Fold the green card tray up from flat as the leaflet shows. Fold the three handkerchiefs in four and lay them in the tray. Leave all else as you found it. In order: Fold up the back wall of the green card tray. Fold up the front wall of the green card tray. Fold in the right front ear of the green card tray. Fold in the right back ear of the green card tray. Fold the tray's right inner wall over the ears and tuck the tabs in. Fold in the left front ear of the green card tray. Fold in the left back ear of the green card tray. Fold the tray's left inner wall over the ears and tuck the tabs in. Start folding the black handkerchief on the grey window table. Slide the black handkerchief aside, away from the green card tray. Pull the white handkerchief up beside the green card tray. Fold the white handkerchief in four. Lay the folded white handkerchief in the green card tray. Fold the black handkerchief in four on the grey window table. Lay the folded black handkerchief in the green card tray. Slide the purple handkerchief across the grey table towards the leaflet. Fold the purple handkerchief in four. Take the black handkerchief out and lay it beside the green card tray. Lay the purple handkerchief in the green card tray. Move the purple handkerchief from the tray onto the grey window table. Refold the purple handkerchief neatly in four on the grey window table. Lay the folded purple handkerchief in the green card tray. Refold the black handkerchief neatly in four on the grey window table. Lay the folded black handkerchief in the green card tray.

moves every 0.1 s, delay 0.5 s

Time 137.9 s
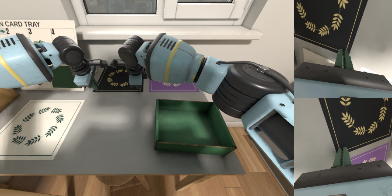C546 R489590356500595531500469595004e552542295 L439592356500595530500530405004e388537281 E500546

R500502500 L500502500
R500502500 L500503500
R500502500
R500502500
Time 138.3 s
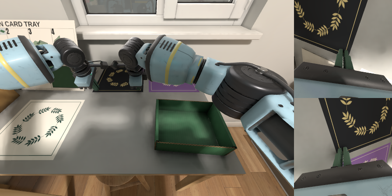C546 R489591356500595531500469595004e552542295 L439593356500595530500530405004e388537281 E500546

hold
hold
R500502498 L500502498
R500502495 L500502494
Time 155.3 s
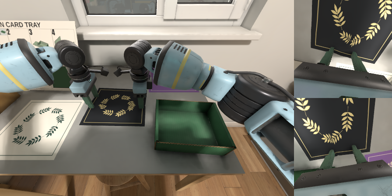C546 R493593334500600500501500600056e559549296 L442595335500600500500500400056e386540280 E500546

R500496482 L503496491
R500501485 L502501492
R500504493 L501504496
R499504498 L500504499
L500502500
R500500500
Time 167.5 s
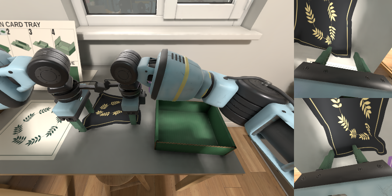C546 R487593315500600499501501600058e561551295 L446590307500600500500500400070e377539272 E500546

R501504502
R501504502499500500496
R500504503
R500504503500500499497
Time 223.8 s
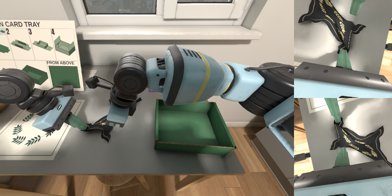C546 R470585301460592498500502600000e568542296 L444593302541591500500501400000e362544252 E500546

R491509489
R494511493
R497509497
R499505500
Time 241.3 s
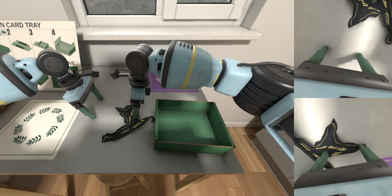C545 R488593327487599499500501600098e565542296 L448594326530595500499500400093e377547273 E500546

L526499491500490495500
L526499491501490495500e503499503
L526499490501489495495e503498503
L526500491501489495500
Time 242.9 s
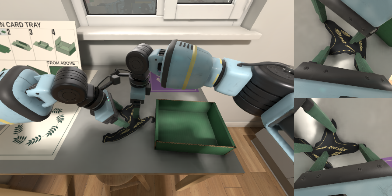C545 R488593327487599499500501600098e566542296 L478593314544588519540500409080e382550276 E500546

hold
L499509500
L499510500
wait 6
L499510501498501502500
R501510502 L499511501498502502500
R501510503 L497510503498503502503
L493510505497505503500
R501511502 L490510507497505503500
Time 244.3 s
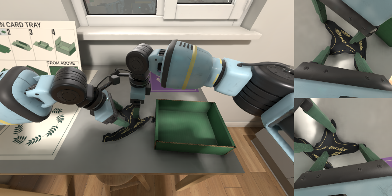C545 R488593327487599499500501600098e566542296 L478593314544587519541500409078e381550276 E500546

L488510508498505503500
L487510508498505503500
L487510508498505503500
L487510508498505503503
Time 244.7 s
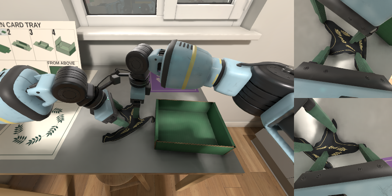C545 R488593327487599499500501600098e565542296 L477593315544588517538500407080e381550277 E500546

R501510502 L487510508498505504500
L487510508498505504504
R501511502 L487510507498505503500
L487510507498505503500
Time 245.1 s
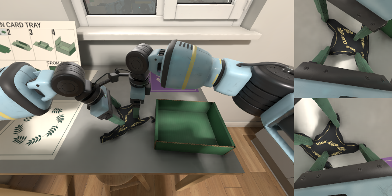C545 R488593327487599499500501600098e565542296 L474593317543589513530500405080e381550276 E500546

L487510508498505504500
L488511507498504504500
R501510502 L490511506498503503500
L493511504498502502503
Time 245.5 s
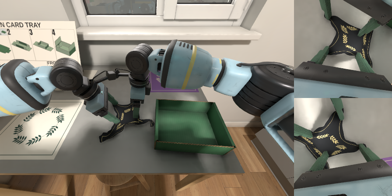C545 R488593327487599499500501600098e565542296 L469593320541591509523500403085e381549276 E500546

L495511503499501502503
hold
L497511501498500501497
hold
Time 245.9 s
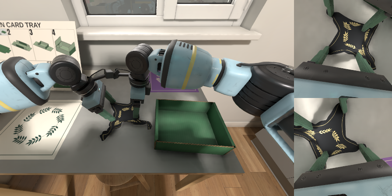C545 R488593327487599499500501600098e565542296 L466593322539592507517500401085e380549276 E500546

hold
hold
L496511501498500502500
R501511502 L493511501
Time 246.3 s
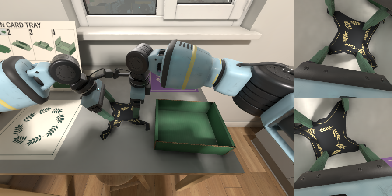C545 R488593327487599499500501600098e565542296 L465593323538592506515500401088e380549276 E500546

L489511501498501503503
L487511502498502504500
L486511503498502505500
L485511503498502505500
R501510502 L484511503498502504500
L484511503498502504500
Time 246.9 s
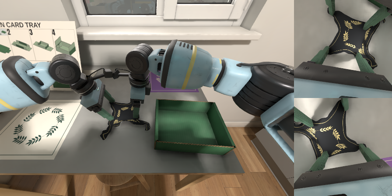C545 R488593327487599499500501600098e565542296 L464593323538592506515500401085e380549276 E500546

R501511502 L484511503498502505503
L484511503498502505500
L484511503498501505500
L484511503498501504500
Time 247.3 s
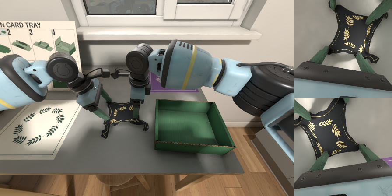C545 R488593327487599499500501600097e565542296 L460594324534594504512500401088e380548275 E500546

L484511503499502504500
L484511503499502505500
R501510502499500499503 L484511503498501505503
R501511502499500499503 L483511504499501505500
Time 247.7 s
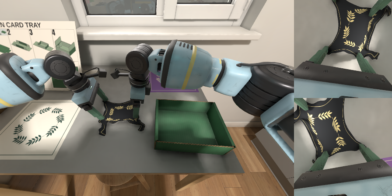C545 R488593327487599499500501600097e565542296 L455594325530595503508500400090e379548275 E500546

L483510503499501505500
R502511501499500499497 L486511503
L489511502499500503500
hold
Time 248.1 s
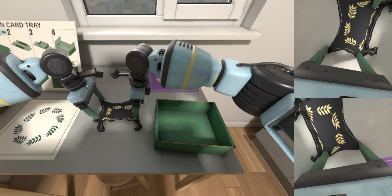C545 R488593327487599499500501600097e565542296 L451594325527596502506500400090e378547274 E500546

hold
R502511500499499499500
hold
R502511500499499499503
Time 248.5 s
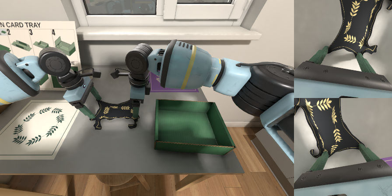C545 R488593328487599499501501600097e565542296 L447594326523597501504500400090e378547273 E500546

hold
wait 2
R501505500 L495506501
R500501499499500499490 L497501500499499502490
R499497495500505501500 L500498496499496501490
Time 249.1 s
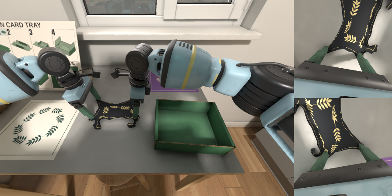C545 R488593328487599499501501600097e565542296 L446594326522597501503500400093e377547273 E500546

R499494490500510502490 L503495491499492499490
R498493486500514502490 L504494487500488499490
R498496485500515503478 L504495486501487499482
R498498486501515503500 L504497486501486498500
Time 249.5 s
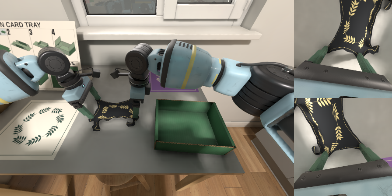C546 R488593327487599499501501600099e565542296 L446594326522598501504500400093e378546273 E500546

R498498486501515503485 L504498486500486498489
R498498485501516503500e508495499 L504499486500487498500
R498498485500516503488 L504499486500487498489
R499498486500515502500 L504498485500486498500
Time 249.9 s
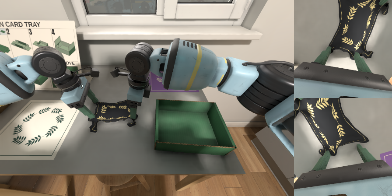C546 R487591322485599501517501599077e568541296 L447592322522598503517500401066e376546271 E500546

R499498486501514502495 L503498486500487499495
R499498489501512502500 L503499489500490499500
R499499492500509502500 L502499492500492499500
R499500496 L501500496
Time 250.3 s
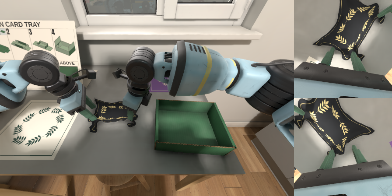C546 R487590316482598507539501592048e572540295 L449591316524597509537500407045e373546267 E500546

hold
hold
hold
hold
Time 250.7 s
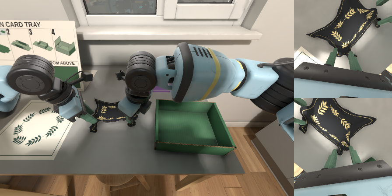C546 R486589311481597512556501583038e573539295 L450590310524596514553499415036e370546265 E500546

R499500499500498499497 L501500498500502500500
R498500499499496499493 L501500497500505501503
R498501499499494498500 L501501496499508502500
R498503498499492498500 L502503496499509502500e502497503
R498505498499494499500 L502505496499507501500
R498506499 L501506496499505501500
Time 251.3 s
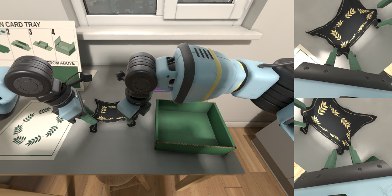C546 R486589310480597512558502582038e573539295 L450590310523596514554499416036e370546264 E500546

R499507500500499500500 L501507498
R500507500 L500508499
hold
R500501500
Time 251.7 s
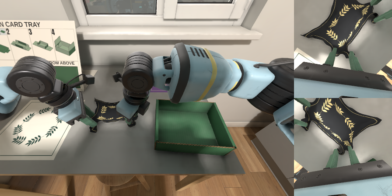C546 R485589309482598509551501586031e572539295 L451591308523597511546499411039e371545265 E500546

L500501500
hold
R500501500
R500503500 L500504500
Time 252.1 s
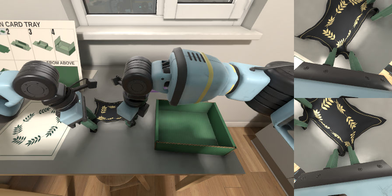C546 R485592309482598508548502587031e571541295 L451593307522597509542499409039e371546265 E500546

R500506500 L500506500
R500508500 L500507500
R500510500
R500510500499500499500 L500508500
hold
L500509500
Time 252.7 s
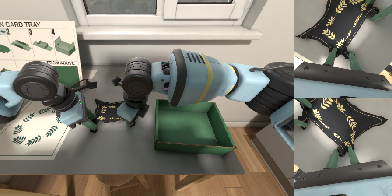C546 R485593309482598508548502587031e571542295 L451594307522597510542500409039e371546265 E500546

hold
hold
R500509500499497499503 L499509500499502500504
R501510500499493499500 L498509500499506500500
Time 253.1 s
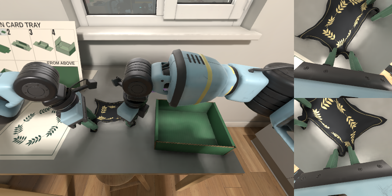C545 R485593310482598509549501587031e571542296 L451594307522597510542500409039e371546265 E500546

R502509499499488499508 L497508499498510501506
R502510498499483498500 L496509499498514502500
R503510497499482498508 L496509499498515502508
R503510497499483498500 L496509499498514502500
R503509497499486498510 L496509499499513503507
R503510497499487497500 L495508499499512503500
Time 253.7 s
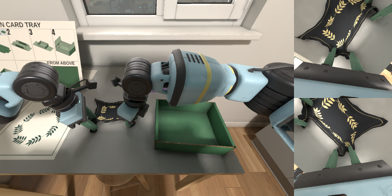C545 R485593309482598508544501590034e571542296 L451594307523597510538500408042e370547265 E500546

R503510498499489498509 L495509499498510502509
R503509497499490498500 L495509499499509502500
R504509497499492498511 L496509499499508503508
R504509497499493497500 L495509499499508503500
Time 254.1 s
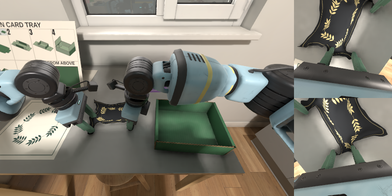C545 R485593308481598504524501597049e572543296 L450594307522597505521500402055e371547266 E500546

R504509498499493497510 L495508498499508503509
R503509497498494498500 L495509498499507503500
R503509498498495498505 L496509499499505502505
R503509498498496498500 L496509499499504502500
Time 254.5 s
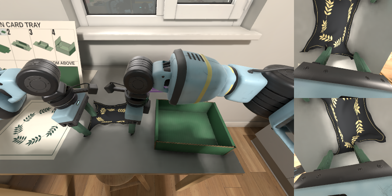C545 R486593307483599500505501600066e571543296 L448594306519598501503500400070e371547266 E500546

hold
hold
R502509499498499499500
R502507499 L498507500
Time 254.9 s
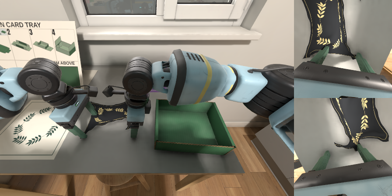C545 R487593306486599500496500600086e571543296 L447594306516599499494500400086e372546267 E500546

R502502499 L498505500
R501498501498502498487 L498502500499501501497
R499495504498507497500 L499499500
R498494506499511495479 L499496501499500502490
R498495507499513495500 L499494502500499505500
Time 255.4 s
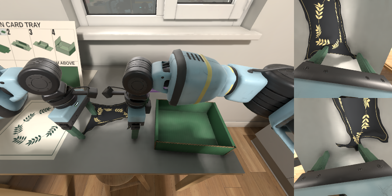C545 R488593305487599499492500600091e571543296 L446594305514599499489500401090e372546267 E500546

R498496507499514495485 L499494503501499507493
R498497507500514495500 L500495503501499507500
R498497507500513495493 L499496503500499506495
R498498506500510496500 L499498502500499505500
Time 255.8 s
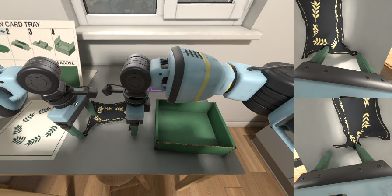C546 R488592306490599498498502600071e570542295 L446593305513599498489499401081e372546267 E500546

R499499504500506497500 L499499502
R499500501500503499500 L500500501500500501500
R500500500 L500500500
hold
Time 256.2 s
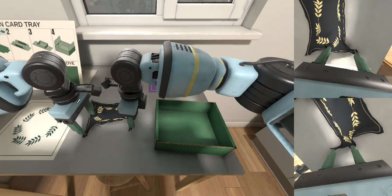C546 R487590309497600498517502599049e565539296 L446591306505600499490500401073e375544270 E500546

hold
hold
R499503498500498500496 L500502500500494500495
R499505496 L501505501500490500494
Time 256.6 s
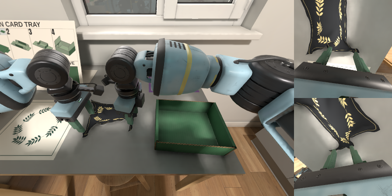C546 R486590310501600498527501596042e561538296 L445591307500600499491499400068e377543272 E500546

R500508497500498500500 L501508501500492500500
R500508499 L501510500500495500500
R500506499e500498500 L500507500
Re500496500
hold
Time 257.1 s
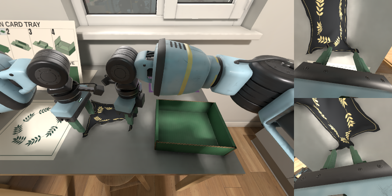C546 R486590310500600498526501596038e562538296 L445591307500600499494499400063e377544272 E500546

R500500501
L500501500
R500503500 L500504500
R500506500 L500506500
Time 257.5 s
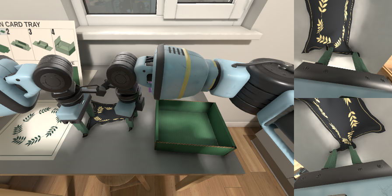C546 R486593309501600498525501597038e562539296 L446594307500600499503499400062e377545272 E500546

R500507500 L500508499
R500509500 L500509499
R500510500 L500510500
R500511500
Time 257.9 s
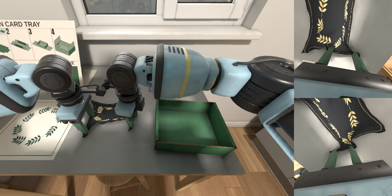C546 R486593309501600498525501597038e562539296 L446594307500600499503499400062e377545272 E500546

R500511500499500499500 L500511500
hold
hold
R500511500499499500504 L499510499499501500503
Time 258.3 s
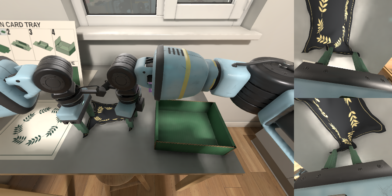C545 R486593310500600499525501597038e562539296 L445594307500600500503500400062e377545272 E500546

R501511500499497500500
R503511500499495499507 L498510499498500500504
R504511499499493499500 L497511499499501500500
R505511498499492499508 L497511499499501500504
R505512497499493499500 L496511499498501501500
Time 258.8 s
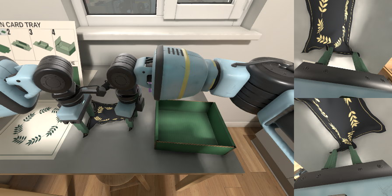C545 R486593310500600499525501597038e561539296 L445594307500600500503500400062e377546272 E500546

R505512497499494498509 L496510498499501501505
R505511497499494498500
R505511497499495499508 L496511499498501501505
R506512497499495499500 L496511499
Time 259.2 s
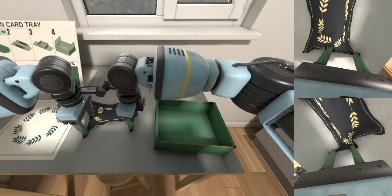C545 R486593309500600499520501598048e562540296 L445594307500600501502501400067e376546272 E500546

R506512497499495498509 L496511499499500501505
R506511497499496498500 L495511499
R506512498499497498509 L495511498498501500505
R506512497499497498500
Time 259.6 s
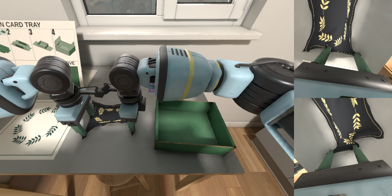C545 R488593308500600499509501600062e563540296 L445594307501600500501500400074e376546271 E500546

R506512498499497498504 L496511499
L496511499
R504511499499499498500
hold
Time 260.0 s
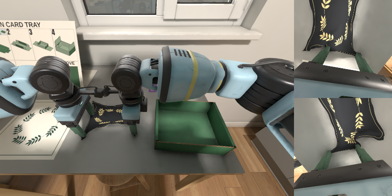C545 R489593307500600499503501600076e565540296 L445594307500600501500501400082e376546271 E500546

L496511499499500502503
hold
hold
hold
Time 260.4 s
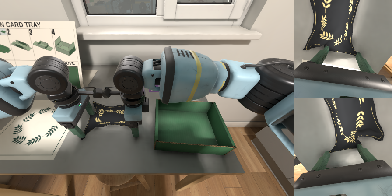C545 R490593306500600499499501600087e566540296 L444594306501600500499500400086e375546270 E500546

hold
R504511499499499498500 L496511499499501501500
R506512499499498498500 L495511498499502501500
R507512499499497498500 L494511499499503501500
R507512500499495498500 L493511499499505501500
R507512500499494498503 L493511499499506501500
R507512500499494498503 L492511499499506501500
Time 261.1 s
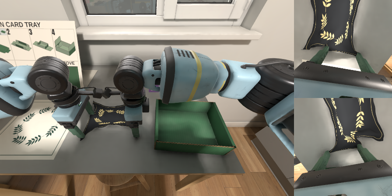C545 R490593306500600499498501600087e566540296 L444594306501600501499501400087e375546271 E500546

R507512500499494498500 L492511500499506501500
R508512500499494498500 L492511500499506502500
R507511500499494498500 L493511500499505502500
R507512501500495497500 L493511500499504502500
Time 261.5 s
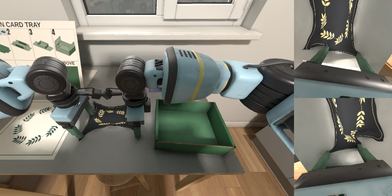C545 R491593306500600499494501600087e568540296 L443594306501600500494501400088e374546270 E500546

L494511500499503501500
hold
hold
hold
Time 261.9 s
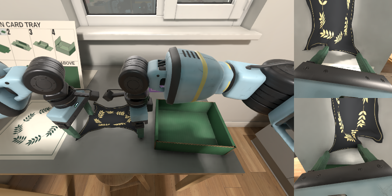C545 R493593306499600499485501599089e569540296 L442594306501600500485500401087e373546269 E500546

R503506500 L496505500
R502500500499500498500 L498500501499501502500
R499495499500505499500 L501496504499503501500
R496492498500510500500 L504493508499506499500
